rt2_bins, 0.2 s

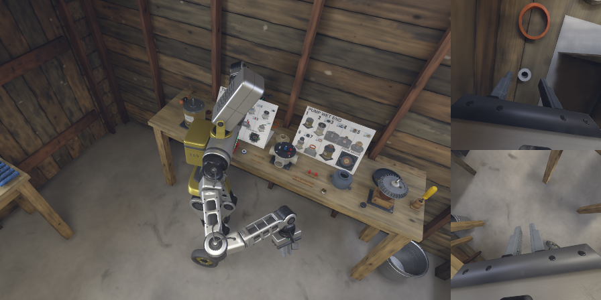R 425 -385 224, 22 -28 -94, -79 -62 0, 17. L 157 667 76, 17 -5 -98, -27 -96 0, 55. Base. Camera 254 -877 1352, -14 65 -75, 97 24 2

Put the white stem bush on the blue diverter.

0 128 128 128 128 128 128 215 128 128 115 128 128 128 128 128 128 128
